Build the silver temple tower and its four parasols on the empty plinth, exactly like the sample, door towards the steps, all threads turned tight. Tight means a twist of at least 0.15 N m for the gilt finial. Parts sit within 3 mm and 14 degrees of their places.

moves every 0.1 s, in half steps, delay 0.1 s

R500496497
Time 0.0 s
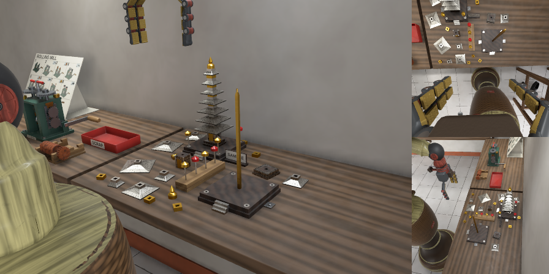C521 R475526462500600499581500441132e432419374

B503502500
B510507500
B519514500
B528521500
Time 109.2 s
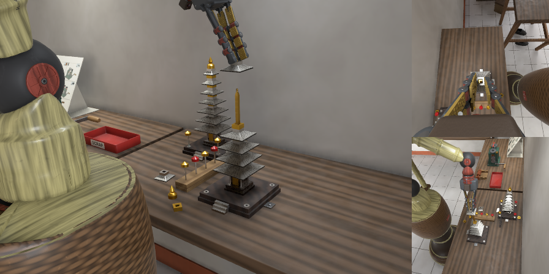C521 R515535477534591476441501419019e438427415

hold
R500514497
R498534499500502500500
R498550499
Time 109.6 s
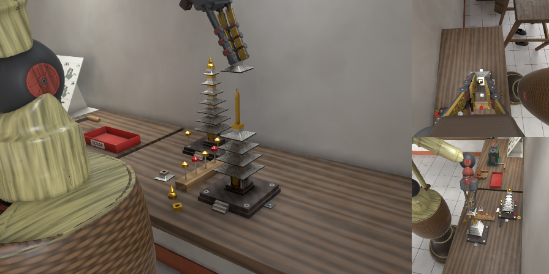C521 R515537477534591476441501419019e439427416

R501552498
R500546497
R500532497
R500524497
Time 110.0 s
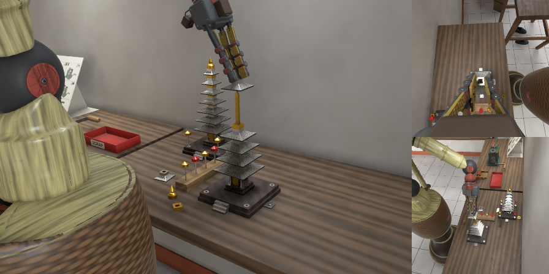C521 R515548478533591475440500420019e442430420

R501526496
R500540497
R500554497
R501566498
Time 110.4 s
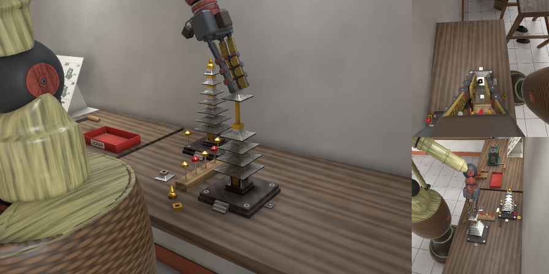C521 R515554478533591475440500420019e444431423

R501564498
R501550496
R500530497503500500513
R500512497
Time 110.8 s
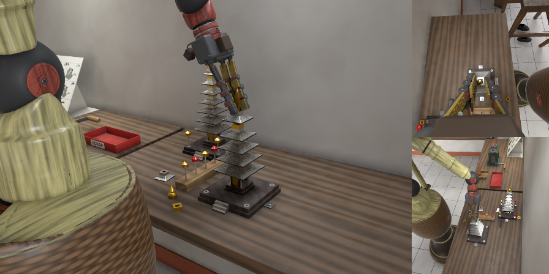C521 R515568478533591475440500420019e448436429

R501504496
hold
R500498497
hold
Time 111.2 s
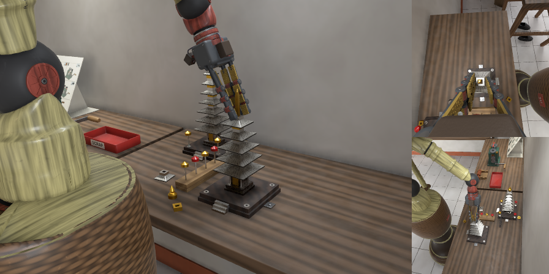C521 R515570478533591476440501420031e448436429

hold
hold
hold
R485488509
R467480522500500500503
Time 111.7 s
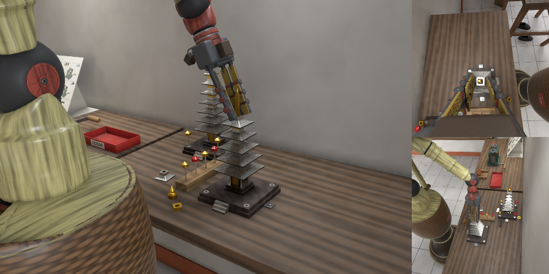C521 R515570478533591476440501420032e448436429

R452472530500500500503
R447472529500504500503
R445482507500514500503
R447498480500526503500
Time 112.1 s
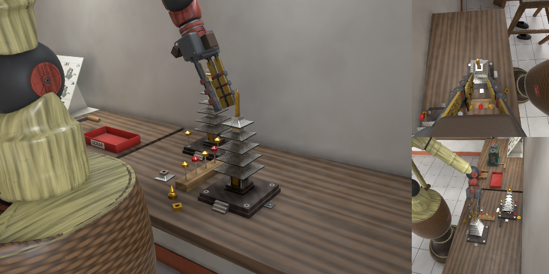C521 R505565484534591475439501421035e444435429

R445524460500536503500
R445546457500540503500
R446572458500538503500
R451590462502534501500
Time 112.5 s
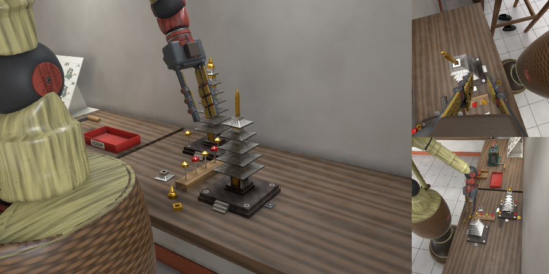C521 R492574476524591467419500441035e443437431

R452600464502532501500
R454600465502530501500
R454598465502530501500
R454598465502530501500
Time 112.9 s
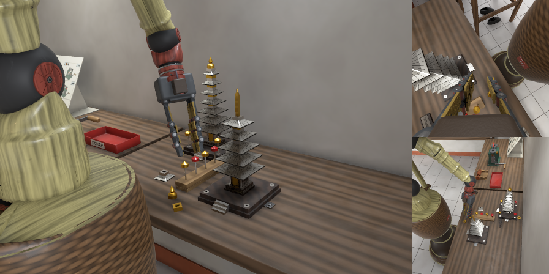C521 R483593470517591463409500458035e446443438

R460592470502528501500
R469584475502522501500
R481564485502514501500
R492542491
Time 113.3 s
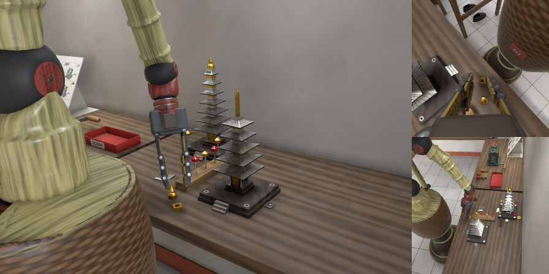C521 R475613464510591459403500477035e450456450

R498520496
hold
hold
hold
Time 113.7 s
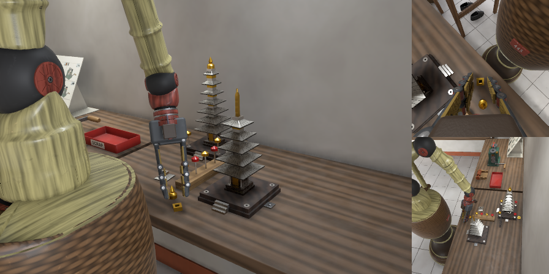C521 R475616464509591460403500477035e451458451

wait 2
R500498500
hold
R501498498
hold
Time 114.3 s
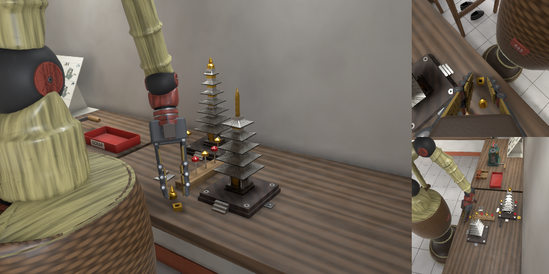C521 R475616464509591460403500477035e451458451

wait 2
R500510497
R501524496
R501530496500498500500
R501526496501498498465
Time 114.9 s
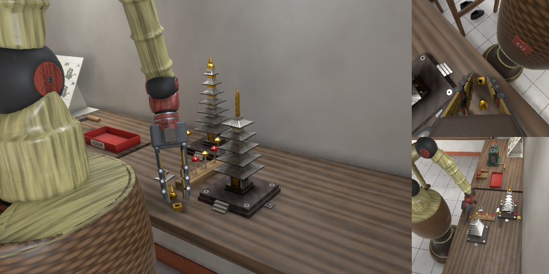C521 R475620464509591460403500477035e452460453

R501516496
hold
R500498497
hold
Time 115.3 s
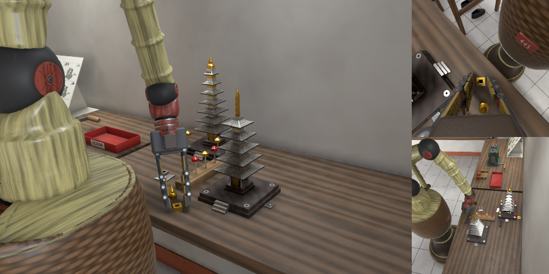C521 R475623464510591461403501476034e453462455

hold
hold
R501498498
hold
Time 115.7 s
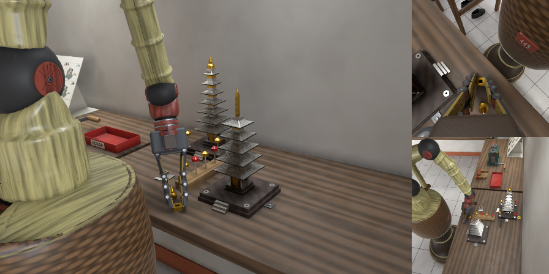C521 R475623464510591461403501476022e453462455

hold
R500476497
R501452498
R506420499502496501500
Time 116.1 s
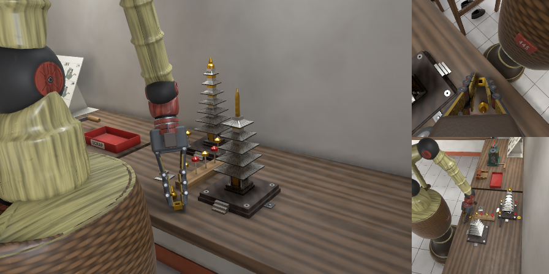C521 R475619464510592461403501476021e451459452

R508400499499492502500
R510386500499490502500
R513384503497488500500
R516384505497488500500
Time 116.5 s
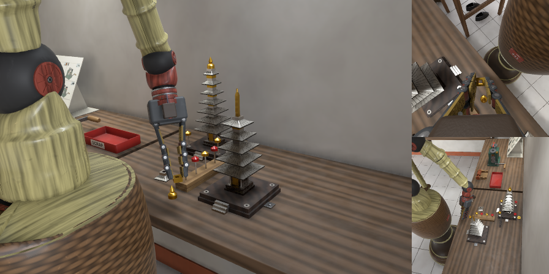C521 R477597465513592463405501469021e446445439

R519386505497486500500
R523386506497482500500
R527386504497476500500
R535388508498470499500
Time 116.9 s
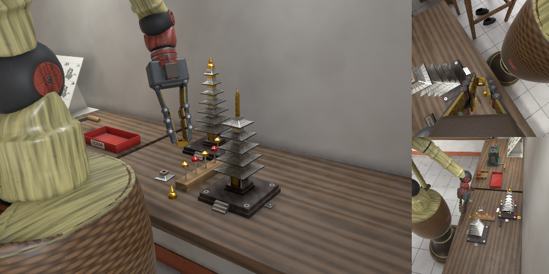C521 R481577466517592464409500459021e441437428

R541392510498466499500
R547398512498464499500
R555406514498462499500
R572420520498462499500
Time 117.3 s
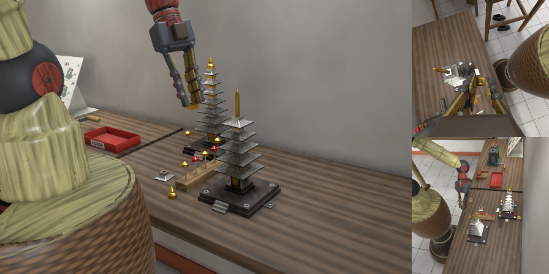C521 R490555469525592469422501438021e436430416

R585436526498466499500
R591460528498474499500
R587480527500482497500
R569494520501488498500
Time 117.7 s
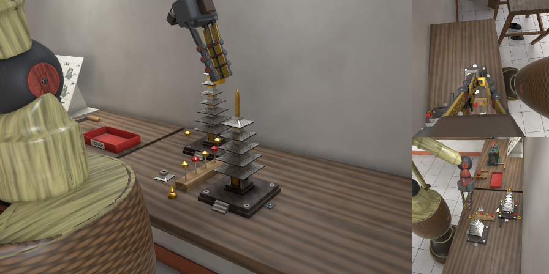C521 R507544475531592475437500422021e437428414

R545498511
R522498502
hold
hold
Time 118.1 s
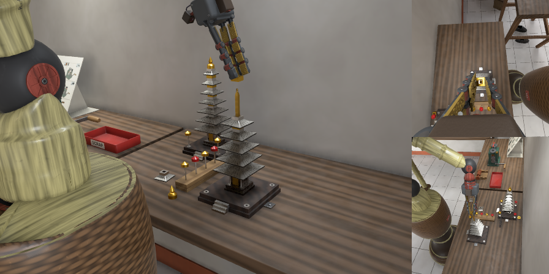C521 R516544478532592476440500420021e441429418

hold
hold
hold
R498512499500498500500
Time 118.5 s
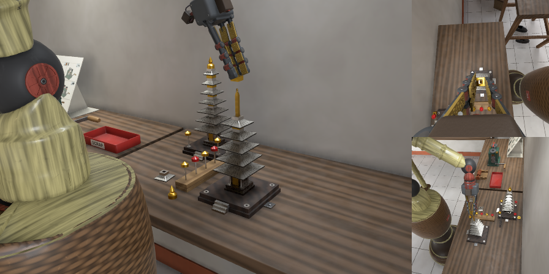C521 R515544478532592476440501420021e441429419

R498526499
R498532496
R500526497
R500524497
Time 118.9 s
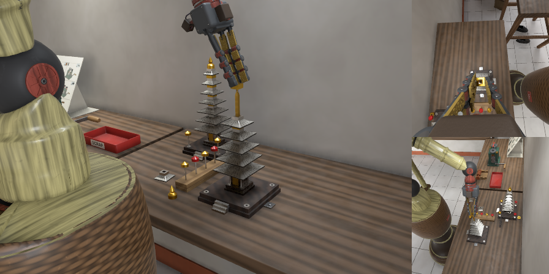C521 R515551478533592476441500419021e443430421

R500524497
R500528497
R500536497
R498546499
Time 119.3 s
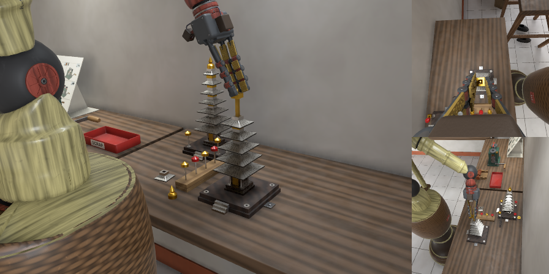C521 R515556478533591476441500419021e444431423

R498550499
R498540499
R500526497501500498511
R500510497
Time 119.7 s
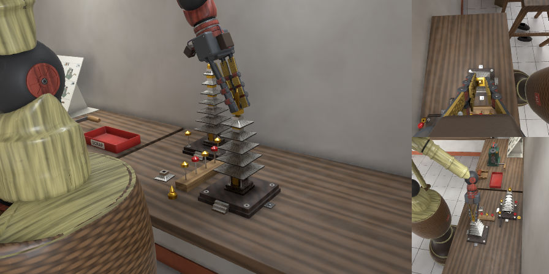C521 R515566478533591476441500420021e447434427

hold
R500498497
hold
R501498498
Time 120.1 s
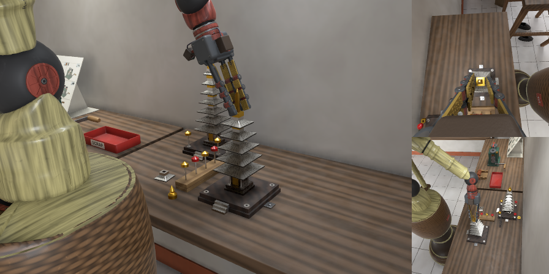C521 R515567478533591476441501420032e447435428

hold
hold
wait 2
R484488507
R467480522500500500503
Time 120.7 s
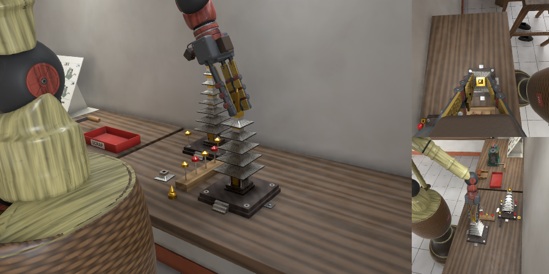C521 R515567478533591476441501420032e447435428

R448476535
R439484540502498501500
R435514542500496503500
R433548538499496502503
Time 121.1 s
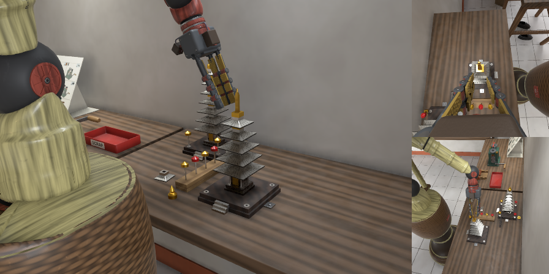C521 R506563485534591477441501419032e443434428

R430572535499496502500
R428576537502494501500
R427576536502494501500
R425576534502494501500
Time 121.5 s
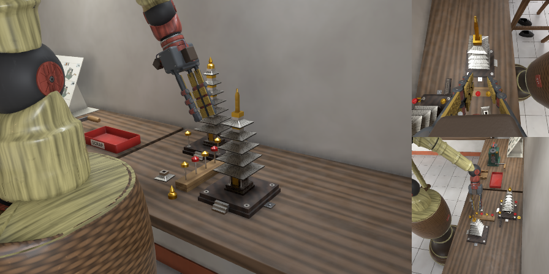C521 R491576493534591477444500417035e442439438

R427576536502494501500
R427578536500494503500
R426576537500494503500
R428578534502494501500
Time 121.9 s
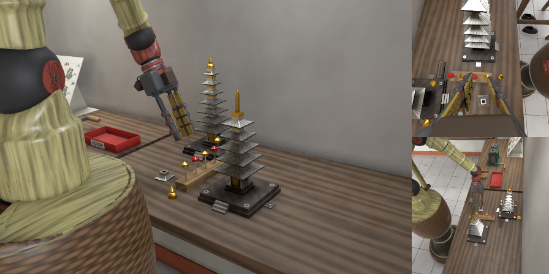C521 R476592501536591478447500415035e438448451

R436574531503494503500
R448570525503494503500
R470556514
R486542504
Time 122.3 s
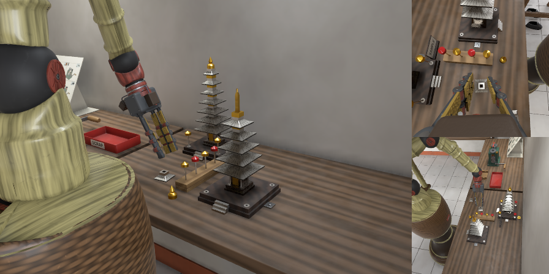C521 R461609509536591479451500413035e432460465

R497522497
hold
hold
hold
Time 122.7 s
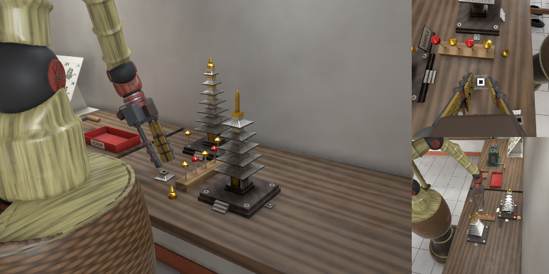C521 R461614509536591480451500413035e432462466

R498512499
R498526499
R500532497
R500526497500500500465
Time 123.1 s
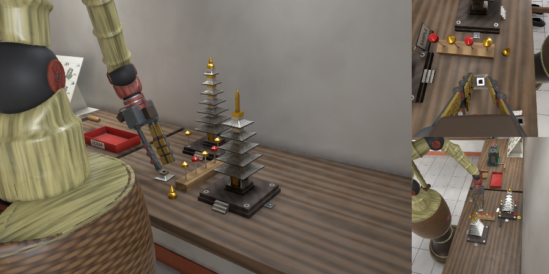C521 R460618509536591480451500413035e432465468

R498516496
R500504497
R500498497
hold
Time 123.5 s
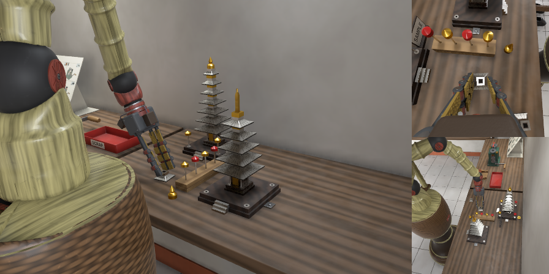C521 R460621509536591480451500413034e432467469

hold
hold
hold
hold
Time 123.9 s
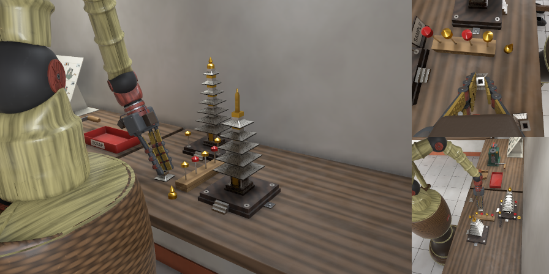C521 R460621509536591480451500413020e432467470

R503476497
R504452495
R513422490502502501500
R525406479500504500500
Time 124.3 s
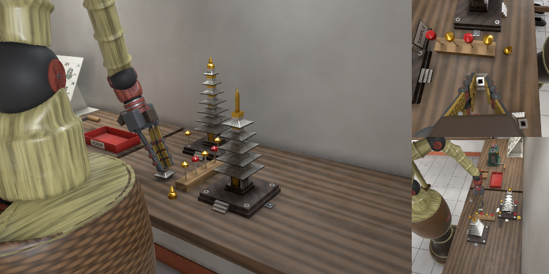C521 R460617509536591481451500413019e432464467

R537398476500504500500
R546398473497504500500
R547398471497506500500
R547396471
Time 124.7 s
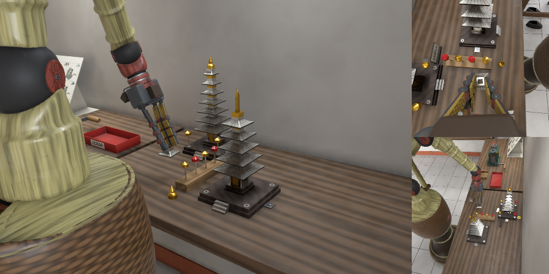C521 R467597505535592481450501414019e435450454

R547396471498504499500
R547396471498504499500
R547396471498506499500
R548398470497506497500
